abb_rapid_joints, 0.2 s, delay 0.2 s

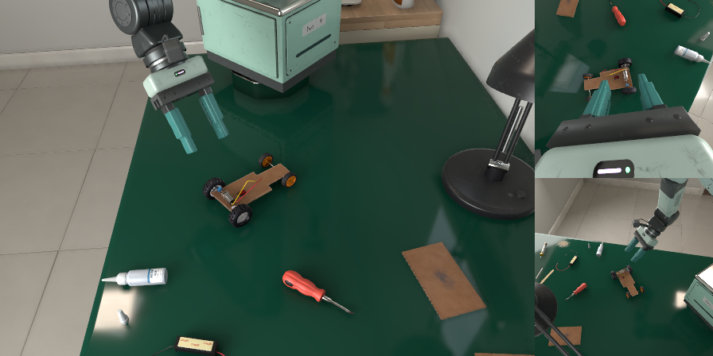R joints -41 47 -31 131 -73 -57 -161, 364 193 897, 11 62 -78, 99 -17 1, 50. Camera 692 661 1347, -50 -51 -70, -67 74 -5
MoveAbsJ [-40.9,47.1,-30.8,131.0,-72.8,-57.0,-161.3], vmax, fine, tool0;
g_MoveTo 49.8;

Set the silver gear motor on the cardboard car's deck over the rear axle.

MoveAbsJ [-41.7,45.6,-32.4,131.4,-74.7,-57.3,-159.7], vmax, fine, tool0;
